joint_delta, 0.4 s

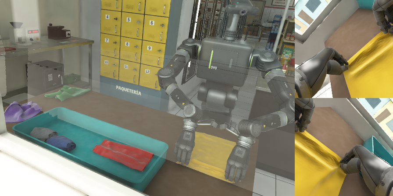R joints 67 6 -87 58 36 -53 59, 611 20 815, 3 1 -100, 99 16 3, 0, tips 15 41 124, 21 51 126, 5 51 125, -12 47 122, -28 49 109. L joints 51 33 -60 76 35 -54 37, 604 208 816, 3 0 -100, -100 9 -3, 0, tips 15 -40 125, 23 -52 126, 4 -51 126, -12 -47 122, -27 -49 109. Torso joints 332. Base. Camera 1489 221 1463, -83 -40 -38, -46 88 9

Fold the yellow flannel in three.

R497498499493500503498500t505534481i498480490m500490494r500500500l501500500 L498499499495500502499500t505463480i496521490m501512494r500500500l500500500 B500500500
